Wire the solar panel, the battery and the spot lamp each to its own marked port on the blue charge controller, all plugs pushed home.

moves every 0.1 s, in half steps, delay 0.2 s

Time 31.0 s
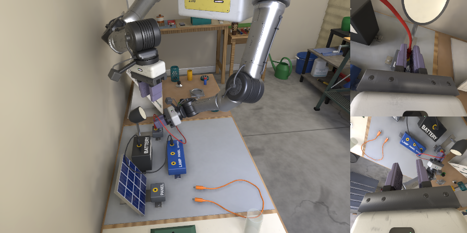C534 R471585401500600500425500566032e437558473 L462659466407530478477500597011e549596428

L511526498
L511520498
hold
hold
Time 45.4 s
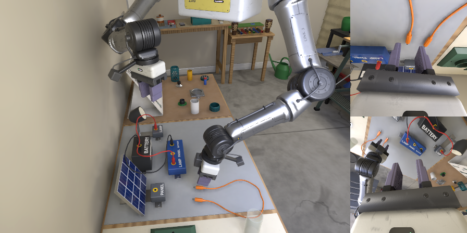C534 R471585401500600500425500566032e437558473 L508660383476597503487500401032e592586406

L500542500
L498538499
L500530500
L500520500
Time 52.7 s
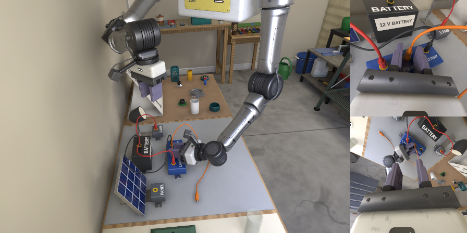C534 R471585401500600500425500566032e437558473 L482659422413524543545500589025e575605447

L523488487500500500507
L547474469498502499500
L562462450492506494500
L559454443482512491500
L546460444468520484500
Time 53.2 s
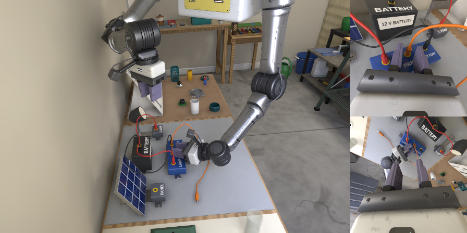C534 R471585401500600500425500566032e437558473 L488655417414526544546501589027e583604444

L536470449456528476500
L525478452449532471500
L519484453449534471500
L516488453449534471500
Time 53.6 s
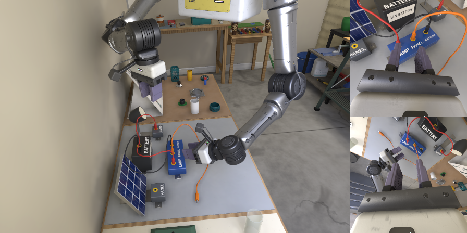C534 R471585401500600500425500566032e437558473 L498647406427549547561515578032e593599431

L512492453449534471500
L510496452449532471500
L509500453449532471500
L509506453449534471500
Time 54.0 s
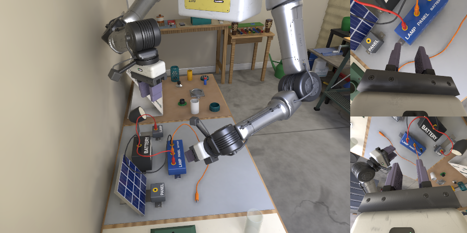C534 R471585401500600500425500566032e437558473 L501645396452579538582525552032e592593418

L506510454448534470500
L504514457448532470500
L503520459449532471500
L503528459449532471500
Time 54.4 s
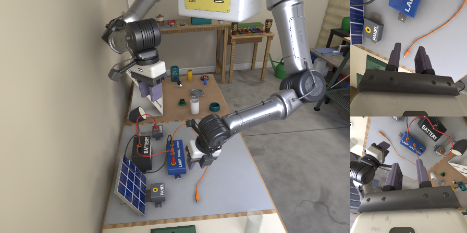C534 R471585401500600500425500566032e437558473 L502646386477597512596520521032e587589409

L503536463453530474500
L500546474467520481500
L501550484483510489500
L499534490
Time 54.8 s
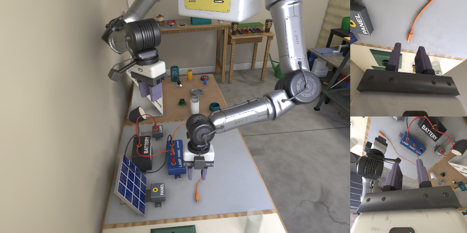C534 R471585401500600500425500566032e437558473 L503653378496598480600503494032e581589408

L499512497498502499500
hold
hold
L502516501502500501494
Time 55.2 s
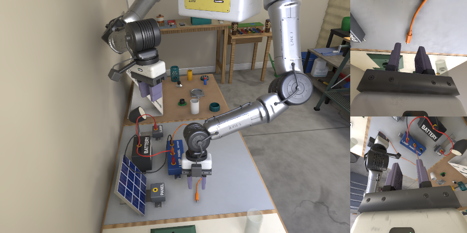C534 R471585401500600500425500566032e437558473 L503659376498597476600499491032e579589409

L502532501
L501544503500500500500
L499544502e481506507
L500538500
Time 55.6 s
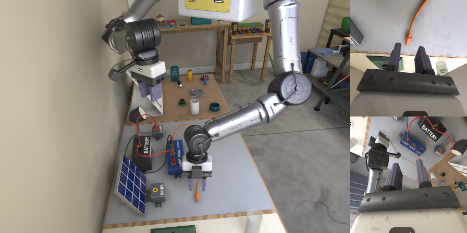C534 R471585401500600500425500566032e437558473 L503663376498597476600500491026e577590410

L501528498
L499520502
L499514502
hold
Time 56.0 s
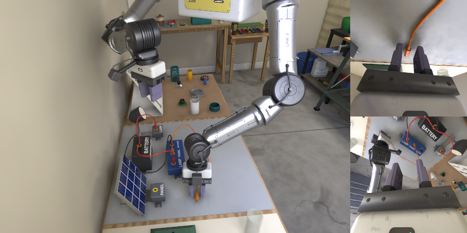C534 R471585401500600500425500566032e437558473 L503671376498597476600500491026e574591411

hold
L500504500500500500474
hold
hold
hold
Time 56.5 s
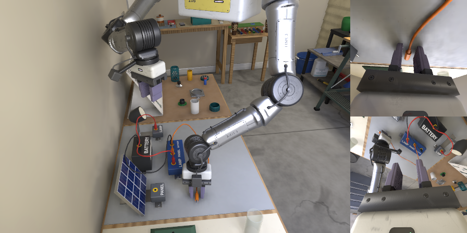C534 R471585401500600500425500566032e437558473 L503672376498597476600500491026e574591411

hold
hold
hold
hold
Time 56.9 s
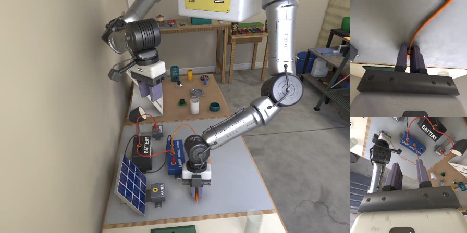C534 R471585401500600500425500566032e437558473 L503672376498597476600500491011e573591411

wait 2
L493474500502496504500
L482444502508488510500
L469436503521474523500
L460446507533464534500
L454458508538458540500
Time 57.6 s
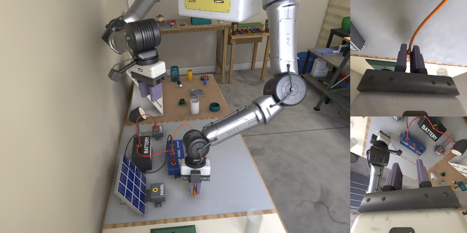C534 R471585401500600500425500566032e437558473 L499663377491598483600509501011e576591410

L452464507537456541500e501506510
L451470509537456541500
L452474507537458541500
L451478506537458541500
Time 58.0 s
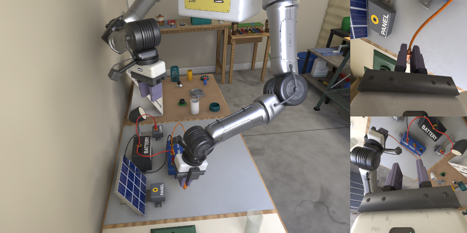C534 R471585401500600500425500566032e437558473 L489655379465593503587532537011e576592413

L452480504538456540500
L456484502538456540500
L458486501536456540500
L463490502536456540500
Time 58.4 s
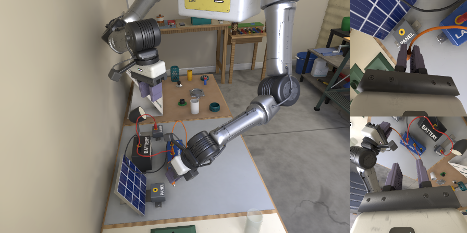C534 R471585401500600500425500566032e437558473 L479650379436576512559538572011e573596420

L463490502537456541500
L467492500537456541500
L472496498537458539500
L478500497537458539500
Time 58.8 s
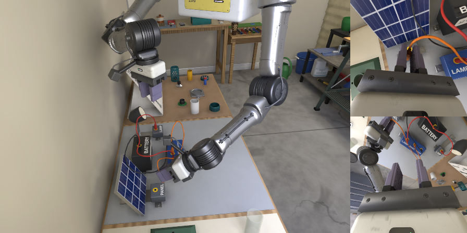C534 R471585401500600500425500566032e437558473 L471648379414550505521526594011e568600430

L482506495535458538500
L485522497525468528500
L488532499515482517500
L494522498507492507500
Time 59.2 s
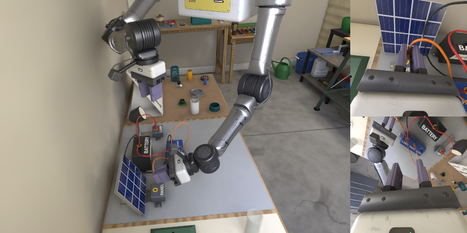C534 R471585401500600500425500566032e437558473 L467650379404527488489504599011e559602440

L498508499
hold
hold
L498510499
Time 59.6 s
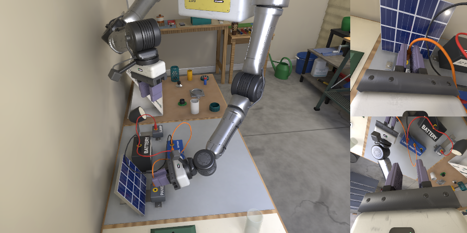C534 R471585401500600500425500566032e437558473 L466653379404525486485500599011e556601440

L498520499
L497520501
L500518500
L502516501
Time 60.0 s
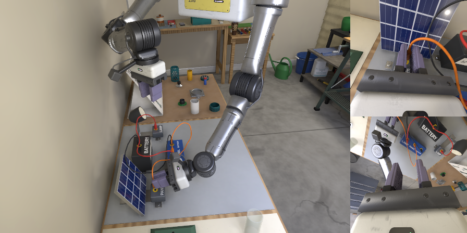C534 R471585401500600500425500566032e437558473 L466656379404524486485500599011e554601439

L503516502
L506518506
L507522507
L507526507
